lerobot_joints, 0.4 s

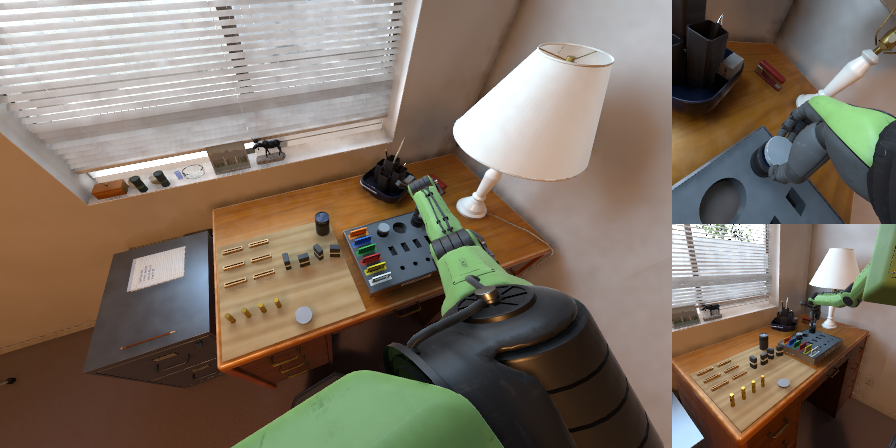R joints 28 37 43 -59 63, 498 -613 111, 0 0 -100, 22 -98 0, 43, tips 15 17 124, 24 75 126, 6 75 125, -10 43 56. Torso joints 824. Base. Head -28 52. Camera 117 -36 812, 54 -29 -79, -47 -88 0
{"j1.pos": 28.2, "j2.pos": 37.5, "j3.pos": 43.3, "j4.pos": -58.5, "j5.pos": 63.0, "grip.pos": 45, "thumb_x.pos": 15.1, "thumb_y.pos": 16.9, "thumb_z.pos": 124.4, "index_x.pos": 23.7, "index_y.pos": 74.7, "index_z.pos": 125.6, "middle_x.pos": 6.4, "middle_y.pos": 75.2, "middle_z.pos": 125.3, "ring_x.pos": -10.0, "ring_y.pos": 42.6, "ring_z.pos": 55.8, "t1.pos": 823.9, "forward.pos": 0.0, "left.pos": 0.0, "turn_left.pos": 0.0, "pan.pos": -27.9, "tilt.pos": 51.9}

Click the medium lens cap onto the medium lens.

{"j1.pos": 27.6, "j2.pos": 37.4, "j3.pos": 43.7, "j4.pos": -56.9, "j5.pos": 60.6, "grip.pos": 29, "thumb_x.pos": 16.2, "thumb_y.pos": 35.4, "thumb_z.pos": 121.2, "index_x.pos": 22.6, "index_y.pos": 65.3, "index_z.pos": 124.1, "middle_x.pos": 6.3, "middle_y.pos": 65.4, "middle_z.pos": 123.0, "ring_x.pos": -10.0, "ring_y.pos": 42.6, "ring_z.pos": 55.7, "t1.pos": 823.9, "forward.pos": 0.0, "left.pos": 0.0, "turn_left.pos": 0.0, "pan.pos": -27.8, "tilt.pos": 52.0}
